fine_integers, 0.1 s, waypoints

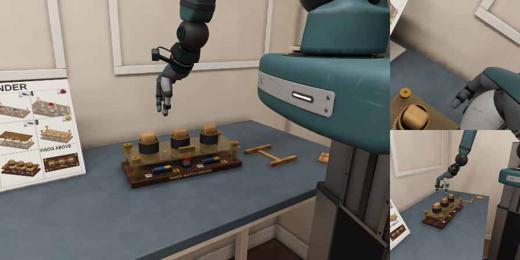R 302 -392 194, 16 8 -98, 26 -97 -4, 24, tips 15 20 124, 15 74 125, 6 43 74. Base. Camera 325 404 385, -14 -94 -31, -99 15 1
30164,-39246,19372,-30452,-3907,-2610,2389,1454,1972,12418,1516,7391,12522,620,4332,7416,0,0,0

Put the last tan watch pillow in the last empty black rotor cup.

22898,-38631,24759,-29710,-4016,-691,2417,1465,1981,12420,1511,7409,12517,616,4401,7412,16,0,2
